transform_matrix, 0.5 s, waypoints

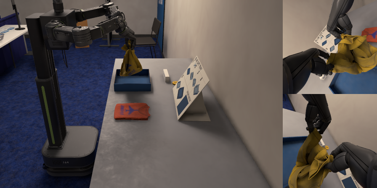R 534 -139 324, 0 0 -100, 88 47 0, 1, tips 14 29 105, 18 43 106, 4 43 106, -11 39 102, -23 39 92. L 524 -26 327, 1 0 -100, -90 44 -1, 0, tips 18 -45 101, 24 -50 105, 4 -30 101, -10 -38 102, -23 -40 92. Base. Camera 572 -1737 808, 2 89 -46, 100 -2 1
right matrix: -0.471 0.882 0.002 0.534 0.882 0.471 -0.004 -0.139 -0.004 0.000 -1.000 0.324; gripper: 0.001; thumb: 0.014 0.029 0.105; index: 0.018 0.043 0.106; middle: 0.004 0.043 0.106; ring: -0.011 0.039 0.102; little: -0.023 0.039 0.092
left matrix: -0.436 -0.900 0.007 0.524 -0.900 0.436 -0.002 -0.026 -0.001 -0.007 -1.000 0.327; gripper: 0.000; thumb: 0.018 -0.045 0.101; index: 0.024 -0.050 0.105; middle: 0.004 -0.030 0.101; ring: -0.010 -0.038 0.102; little: -0.023 -0.040 0.092
base: 0.000 0.000 0.000

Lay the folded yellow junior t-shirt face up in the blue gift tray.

right matrix: -0.460 0.888 0.002 0.491 0.888 0.460 -0.004 -0.025 -0.005 0.000 -1.000 0.290; gripper: 0.000; thumb: 0.018 0.069 0.080; index: 0.015 0.018 0.092; middle: 0.005 0.029 0.098; ring: -0.011 0.038 0.102
left matrix: -0.446 -0.895 0.005 0.482 -0.895 0.446 -0.001 0.088 -0.002 -0.004 -1.000 0.292; thumb: 0.018 -0.071 0.082; index: 0.017 -0.031 0.097; middle: 0.005 -0.027 0.099; little: -0.023 -0.041 0.092
